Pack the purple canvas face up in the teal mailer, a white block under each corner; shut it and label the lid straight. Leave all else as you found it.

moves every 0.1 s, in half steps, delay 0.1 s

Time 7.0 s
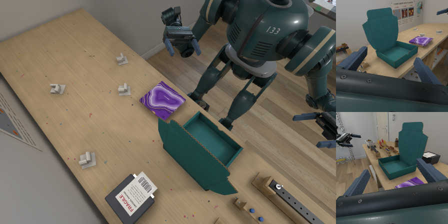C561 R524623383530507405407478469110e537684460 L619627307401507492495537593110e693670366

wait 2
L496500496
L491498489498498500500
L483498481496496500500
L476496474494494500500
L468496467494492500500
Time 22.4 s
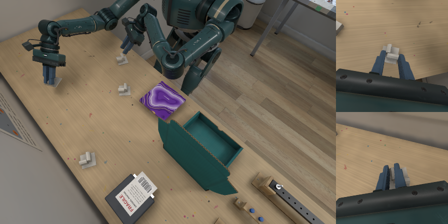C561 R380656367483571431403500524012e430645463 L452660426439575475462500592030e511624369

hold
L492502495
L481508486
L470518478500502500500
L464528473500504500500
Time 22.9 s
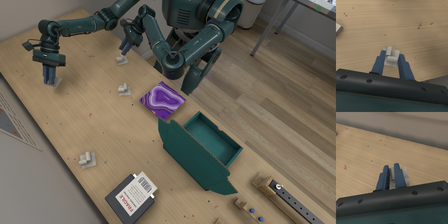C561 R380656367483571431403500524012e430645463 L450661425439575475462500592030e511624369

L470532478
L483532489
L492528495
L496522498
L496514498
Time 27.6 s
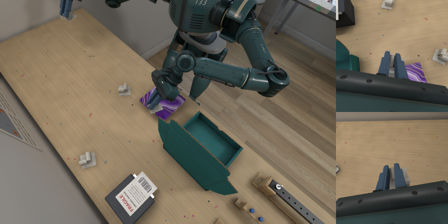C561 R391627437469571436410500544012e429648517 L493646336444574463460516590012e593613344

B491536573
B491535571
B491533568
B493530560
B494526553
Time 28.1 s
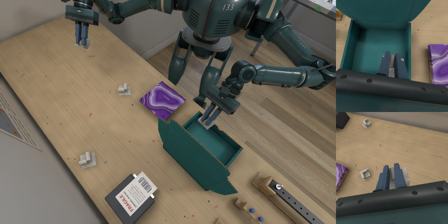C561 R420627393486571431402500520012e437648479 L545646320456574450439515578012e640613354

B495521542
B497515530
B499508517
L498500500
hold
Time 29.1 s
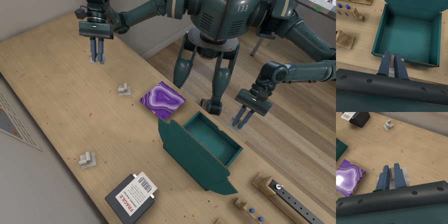C561 R437627375494570429400500508012e446648460 L569646318462574445430516570012e664613364

L469526431500504500500
L466532423500504500500
L471544434
L482556452498502500500
L496564476
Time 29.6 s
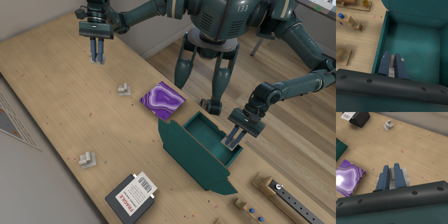C561 R437627375494570429400500508012e446648460 L562655301461575447432515572012e654617359

L505562492
L512548499
L518530499
L518516499e514496505
L516508499e514496505
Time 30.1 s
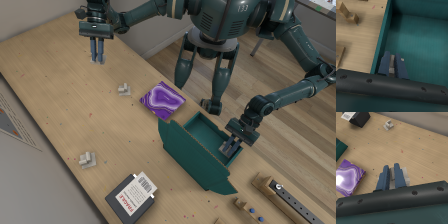C561 R437627375494570429400500508012e446648460 L564667299460574446432516572012e654623360

L510506499
L504508500
L502504500
hold
hold
hold
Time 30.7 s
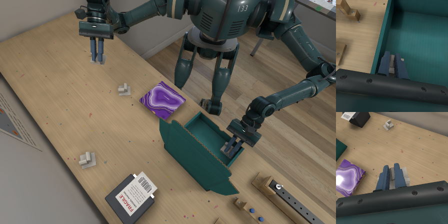C561 R437627375494570429400500508012e446648460 L566668299460574446432516572012e656623361

L500500500500500500510
L500500500500500500504
R517504491500496500500 L500494500
R544508477500490498500 L502484502
R577514460502484496500 L502468504
R602520448502478496500e503502458 L504456504
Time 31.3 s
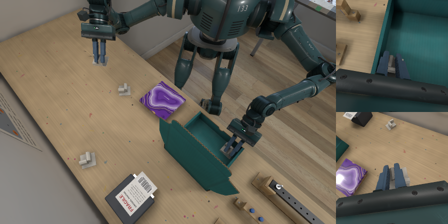C561 R441628373496571429400500505012e446648459 L566667299460574446432516572016e656623361

R617522441502476496500e511508443 L502448506
R621522437500474494500e517512431 L498448506
R623522437500472494500e524514424 L492448503
R623522437502472494500e531516418 L492454503
R619520439502474494500e537516417 L494468502
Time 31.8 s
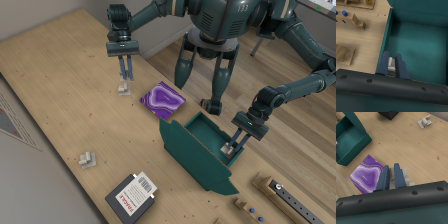C561 R471633357514572432401504484012e449649444 L566654300460574446432516572016e657617360

R623522437502474494500e545516417
R619522439500474494500e550514422 L500498500
R621522439500472494500e556512422 L500500500
R621522439500472494500e562510425
R621522437502474496500e566504427
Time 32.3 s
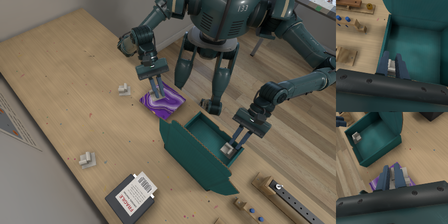C561 R502639341533572439408509461012e460653422 L565650301460574446432516572016e656615360

R619520439502476496500e567498433
R619522439500474496500e571496435
R619522439500474494500e573494440
R617522441502474494500e577488444
R597530460500480496500
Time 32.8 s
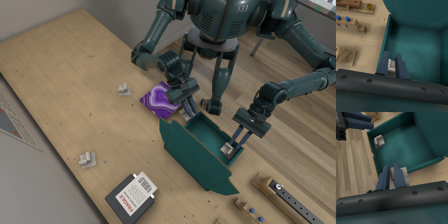C561 R534645325549572451421513440012e479652404 L565650301460574446432516572016e656615360

R563546493500488496500
R527544512500494498500
R507524511
hold
hold
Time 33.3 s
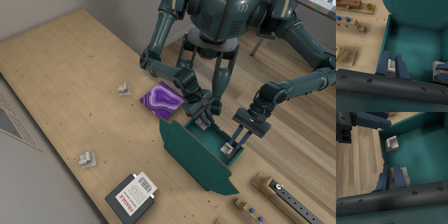C561 R549653322556571457428515432012e487654401 L565650301460574446432516572016e656615360

hold
hold
hold
R498500500
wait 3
R500516500
R500532500
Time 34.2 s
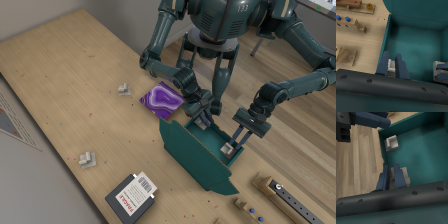C561 R549653322556571457428515432012e487654401 L565650301460574446432516572016e656615360

R500550500500498500500
R502556500
R501546508
R501530516
R501516518
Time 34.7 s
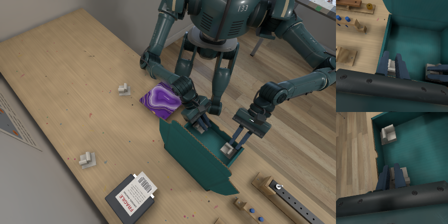C561 R549665323556571458429515432012e487659406 L565650301460574446432516572016e656615360

R501510516
R501506510
R498512506
R498512504502498498500
hold
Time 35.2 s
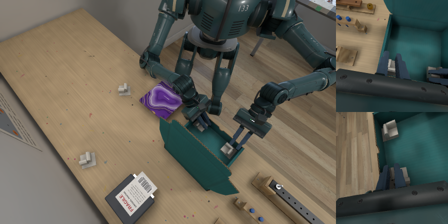C561 R549666325556571457429514431012e485661408 L565650300460574446432516572016e656615360

hold
R496510506
hold
Re486496503
R496512506e468480499
Re454462492
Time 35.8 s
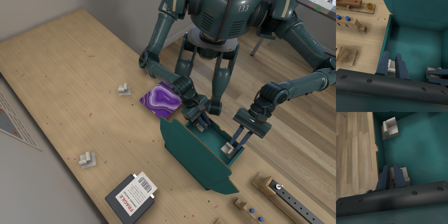C561 R549668326557571458429515431012e485661408 L565650301460574446432516572016e656615360

R500502500e457454491
Re462456493
hold
hold
R500502500
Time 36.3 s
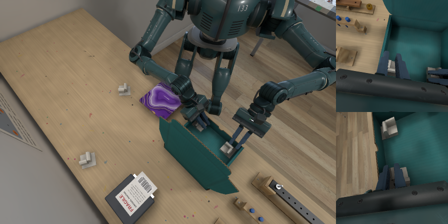C561 R549667326556571458429515431012e475652407 L565650301460574446432516572016e656615360

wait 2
R500502500500500500510
R500502500500500500504
R500496500
R498484502
R496468504
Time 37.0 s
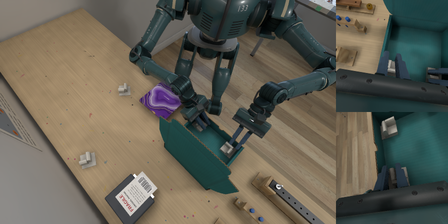C561 R549668326556571458429515431016e475652407 L565650301460574446432516572016e656615360

R494456504
R488440503
R474426500500498500500
R447436512500494502500
R411470533498488504500
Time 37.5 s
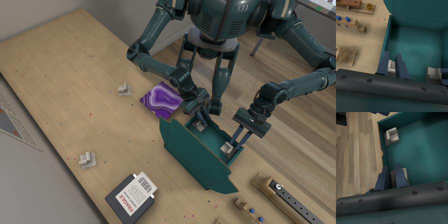C561 R546655326557571458430515431016e473646405 L565650301460574446432516572016e656615360

R386502551498484504500
R377512559496482504500
R381512557496482504500
R379512559498482504500
R377512559498482504500
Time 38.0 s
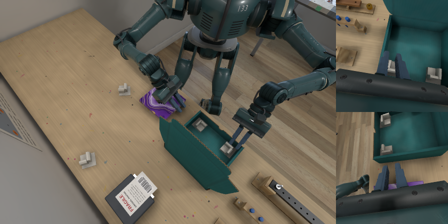C561 R518652339559572463439510421016e455644421 L565650301460574446432516572016e656615360

R377512557498482504500
R377512557498482504500
R377512557498482504500
R379512557496482504500
R377512557496482504500
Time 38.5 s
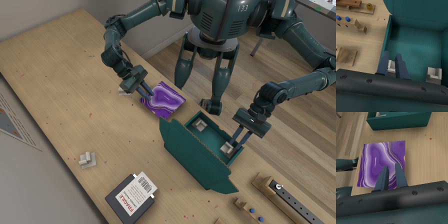C561 R486655354562572471452506412016e444639441 L565650301460574446432516572016e656615360

R377512557496482504500
R379512557498482504500
R390510552498482504500
R408508543498486504500
R438506529498490504500 L500500500
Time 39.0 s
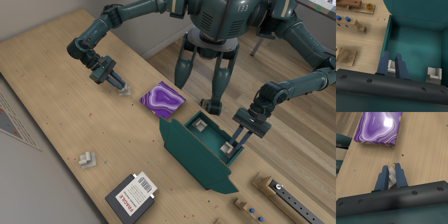C561 R455657369565573478466501406016e440633451 L565650301460574446432516572016e656615360

R471504514
hold
hold
hold
hold
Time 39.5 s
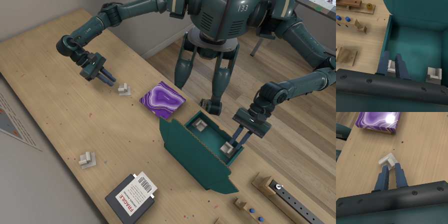C561 R447658373565574480471500404016e440632452 L565650301460574446432516572016e656615360

hold
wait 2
R514514495500500500523
R525530492
R523540494
R514538495
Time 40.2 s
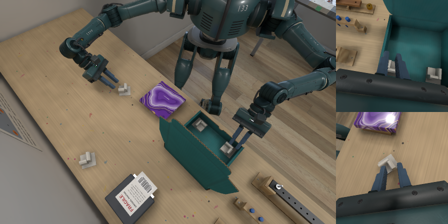C561 R450661371564574480471500404029e440633452 L565650301460574446432516572016e656615360

R508532497
R506526498
R502514500
hold
R500500500
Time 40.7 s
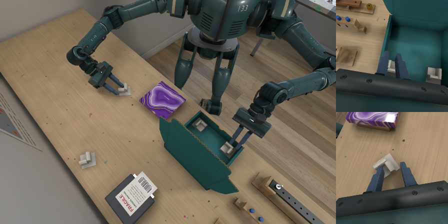C561 R452669371564574480471500404039e441635453 L565650301460574446432516572016e656615360

hold
R500500500500500500470
hold
hold
hold
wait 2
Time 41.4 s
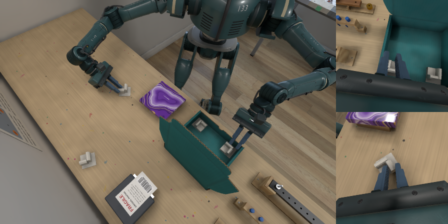C561 R452668371564574480471500404013e441635453 L565650301460574446432516572016e656615360

L502500504
R500500500500500500496 L512496521502492504500
R500496500 L525490542501484508500
R502468498500502500500 L537484563503476510500
R509438493500506500500 L546482580503472512500
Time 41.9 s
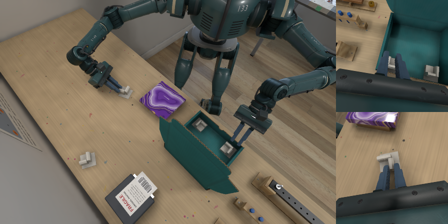C561 R452668371564574480471500404012e441635453 L567649305461574444428514568016e660615361

R532426472500522502500 L551482586503468514500
R560432449500540504500 L550482584503468514500e546492530
R577452434498554506500 L542484574505472512500
R580472430498560506500 L534488557503478510500
R582482428496564504500 L520492532
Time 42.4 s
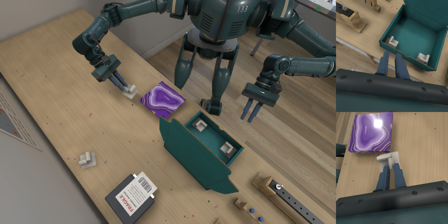C561 R462653362555576465448499415012e440632453 L580644325468571437412503547016e672614369

R580482430496562504500 L507498511
R578484432498562506500
R580482432498564506500
R577482434498564506500
R575484434496564504500
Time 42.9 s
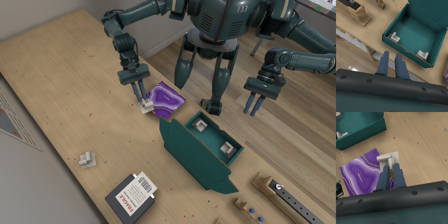C561 R483649344524577441410494456012e443635440 L582643329470570436409500543016e674614370

R576486432496564506500
R576486432498564506500
R578488432498564506500e602482372
R577494434498562506500e601454386
R575498436498562506500e604432398
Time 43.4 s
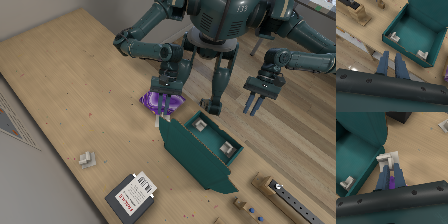C561 R503645326484576437401489512012e463637407 L582643329470570436409500543016e674614370

R573502436498562506500e620426407
R569506437498558506500e628426424
R563508443498554504500e635434442
R539520457498544502500e609452466
R510540473498528500500e564474483
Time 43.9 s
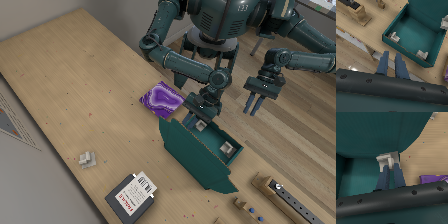C561 R522645310450573454422484560012e494619385 L582643329470570436409500543016e674614370

R489542485498514500500e520492496
Re500496500
hold
hold
hold
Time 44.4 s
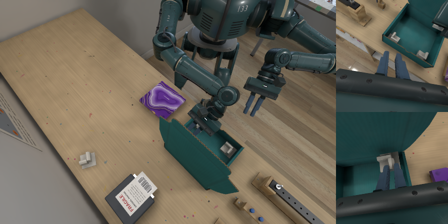C561 R523652307443572461431484571012e503615383 L582643329470570436410500543016e674614370

R500502500
hold
R500502500
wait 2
R500504500
R500516502
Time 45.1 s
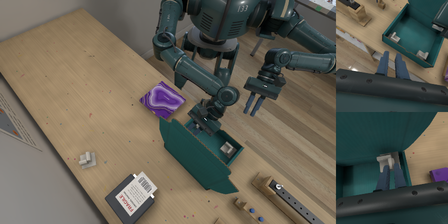C561 R523652307443573461431484571012e503615383 L582643329470570436410500543016e674614370

R500532504500502500500e500502500
R499548508e496508502
R497554508
R492548505502502498500
R484530501
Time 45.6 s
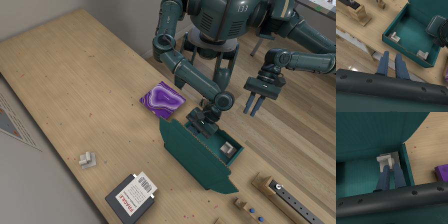C561 R522662308443572461432484571012e502617383 L582643329470570436410500543016e674614371

R482516501500500500500
R486510501
R490506501
R494506500
R498504500
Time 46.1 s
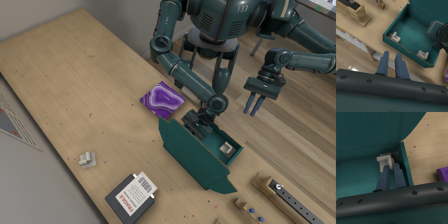C561 R519666308443573462432484571012e499620384 L582643329470570436410500543016e674614370

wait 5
R502498500
hold
R500498500
hold
hold
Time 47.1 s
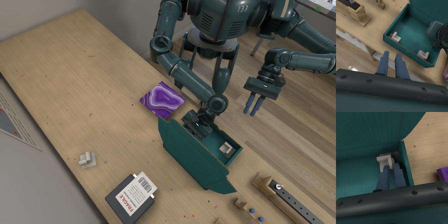C561 R519666308443573462432484572012e499620384 L582643329470570436410500543016e674614370

R500500500500500500510
R500500500500500500504
R502494500
R502484502
R504468502
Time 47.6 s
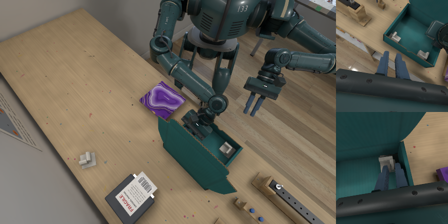C561 R519665308443573462432484572016e499620384 L582643329470570436410500543016e674614370

R504456504
R506440506
R503424510500498500500
R484430527498492500500
R448456552496484498500
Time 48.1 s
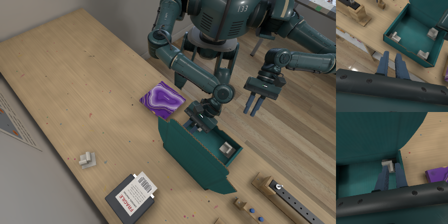C561 R520650310444573461431485570016e498613384 L582643329470570436410500543016e674614370

R417484564494478498500
R399496556492476497500
R387504539492474497500
R380510515494472496500
R378516490494472496500
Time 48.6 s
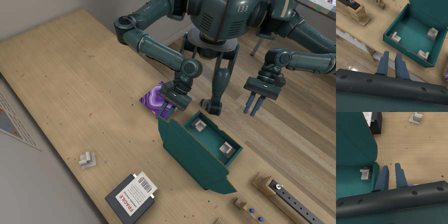C561 R496646322455570445417490555016e467611399 L582643329470570436410500543016e674614371

R382518473492474497500
R381518463492476497500
R383520459492476497500
R383520457492476497500
R385520457492476497500
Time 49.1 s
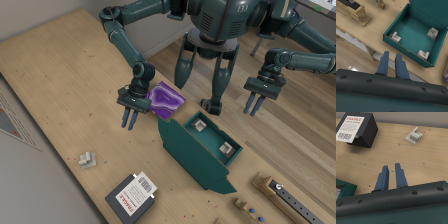C561 R465651314471567432407496535016e449615418 L582643329470570436410500543016e674614371

R385518455492476497500e490504519
R385520455492476497500
R389516457492478499500
R408514465492482499500
R436510473494486500500
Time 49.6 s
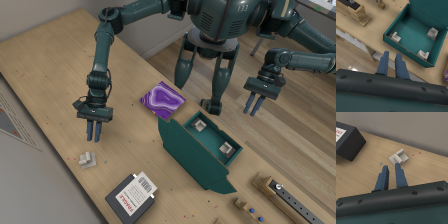C561 R435656303487563423401499515016e447618421 L582643329470570436410500543016e674614371

R469506486
hold
hold
hold
R503512488500498500523
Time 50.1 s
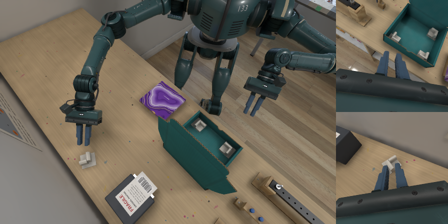C561 R430657301491561422401500511016e450620418 L582643329470570436410500543016e674614371

R504522478
R506532474
R504534478
R501532484
R499528490
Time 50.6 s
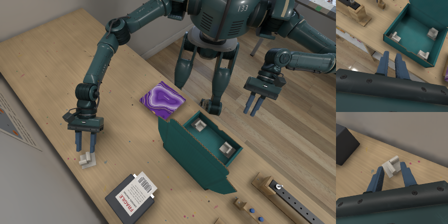C561 R431663296492561421400500510039e454623412 L582643329470570436410500543016e674614371

R498522494
R500516496
R500508498
R500504500
hold
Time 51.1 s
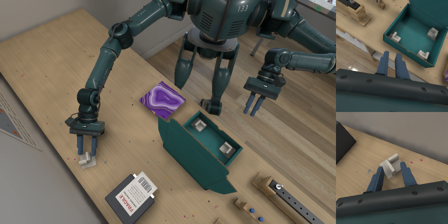C561 R430668294492561421400500510039e457626409 L582643329470570436410500543016e674614371

hold
R500500500500500500470
hold
hold
hold
hold
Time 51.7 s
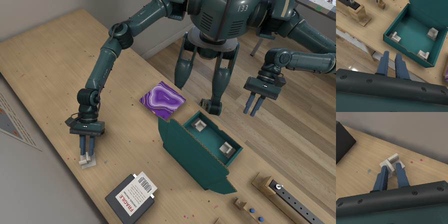C561 R430668294492561421400500510016e457626409 L582643329470570436410500543016e674614371

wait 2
R500500500500500500496
R500496500
R500470500
R506442500
R531426512502504498500
R560432527502508496500
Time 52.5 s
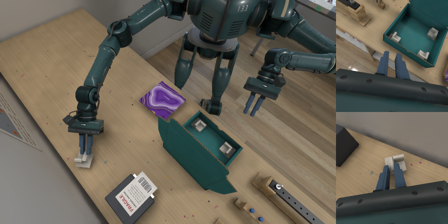C561 R431662294492561421400500510012e456623410 L582643329470570436410500543016e674614371

R585448541502512494500
R601468546503516492500
R609478549503518492500
R609478549503518492500
R609478549503516492500
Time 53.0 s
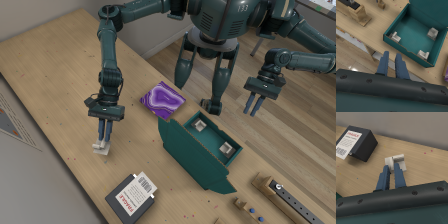C561 R452649304486563424402504521012e447614420 L582643329470570436410500543016e674614371

R611478549503516492500
R609480547505518492500e510484481
R611478549505518492500
R609480547505518492500
R609482547503516492500
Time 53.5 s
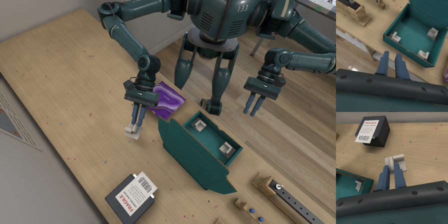C561 R480644317478566428407509536012e449611418 L582643329470570436410500543016e674614371

R611486545502516494500
R609490545502518494500e549486442
R611498543502518494500e563484435
R611504541502518494500e571494433
R598508534504514494500e571504441
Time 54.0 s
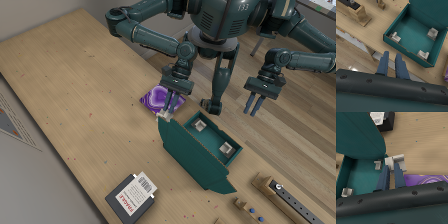C561 R509640329471569433415514550012e460608404 L582643329470570436410500543016e674613371

R578504526502512494500e558500456
R543506515
R516504505
hold
hold
